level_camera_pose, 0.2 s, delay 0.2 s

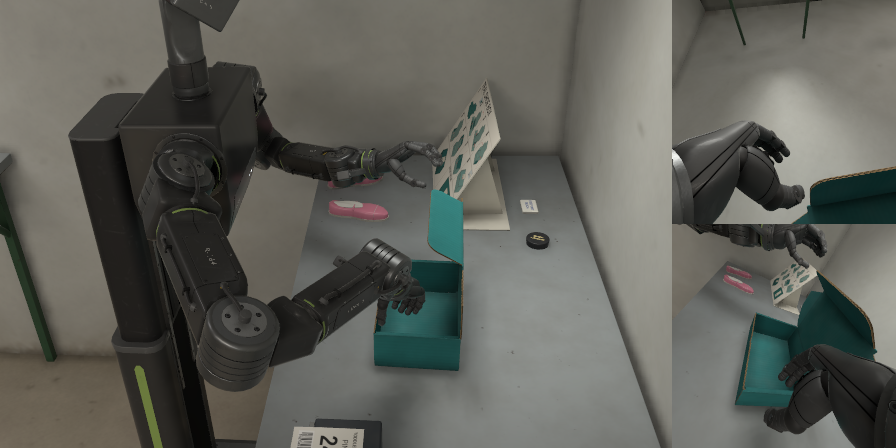R 58 833 1029, -18 98 9, 59 3 81, 38, tips 12 14 104, 17 65 106, 3 64 105, -10 65 102, -23 66 92. L 152 703 1302, 72 31 -62, -50 85 -16, 38, tips 13 -14 104, 18 -64 106, 4 -65 105, -11 -65 102, -23 -67 92. Base. Camera 990, -2 53 85, 100 5 0
R515708507482598509559503581038t500500500i500500500m500500500r500500500l500500500 L538676576572531438450585484038t500500500i500500500m500500500r500500500l500500500 B500500500

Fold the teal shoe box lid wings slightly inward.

R518705498484594531591501542038 L546685590560541432429566476038
